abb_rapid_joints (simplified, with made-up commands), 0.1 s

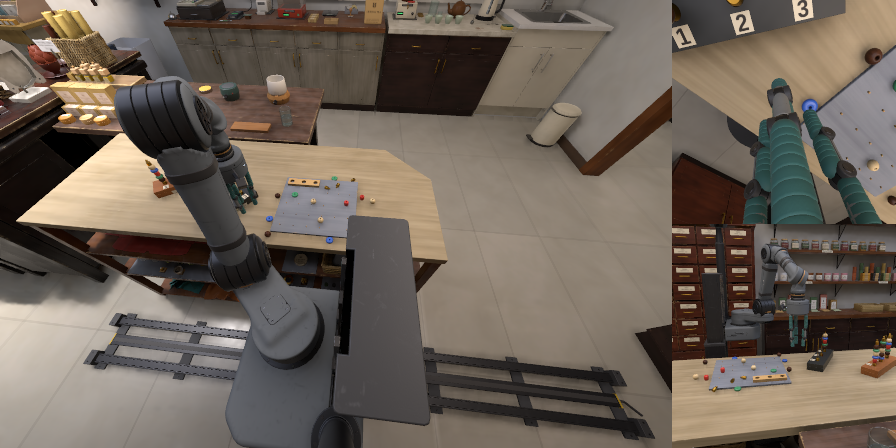R joints 42 23 10 116 -17 63 -80, 301 -375 90, 1 -1 -100, -4 -100 1, 42. Torso joints 677. Camera -53 96 661, 6 -59 -81, -100 -10 0
MoveAbsJ [42.5,22.7,9.6,115.8,-17.0,63.2,-79.9], v10, fine, tool0;
g_MoveTo 41.8;
Set_torso [676.6];

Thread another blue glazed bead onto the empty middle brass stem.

MoveAbsJ [47.0,20.4,9.6,121.4,-15.4,56.6,-97.4], v300, fine, tool0;
